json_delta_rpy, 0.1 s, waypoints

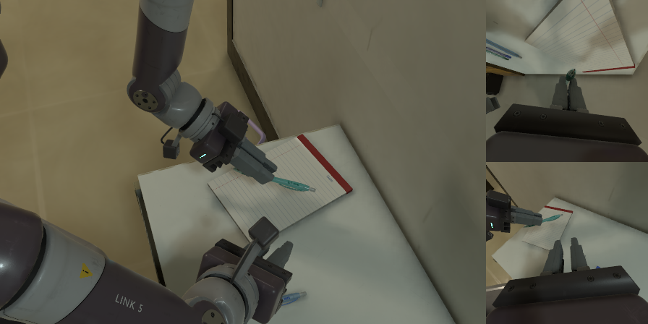R 515 190 145, 8 82 -57, 100 -6 5, 18. L 435 339 82, 79 11 -61, -14 99 -1, 8. Camera 605 -106 751, -25 54 -80, 89 45 2

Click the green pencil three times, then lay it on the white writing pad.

{"right": {"position": {"x": -0.2, "y": -13.0, "z": 9.8}, "rotation": {"roll": 0.0, "pitch": 0.2, "yaw": 0.0}, "grip": 0.60}, "left": {"position": {"x": 8.3, "y": 22.6, "z": -32.1}, "rotation": {"roll": 0.0, "pitch": 0.6, "yaw": 1.5}, "grip": 0.00}}
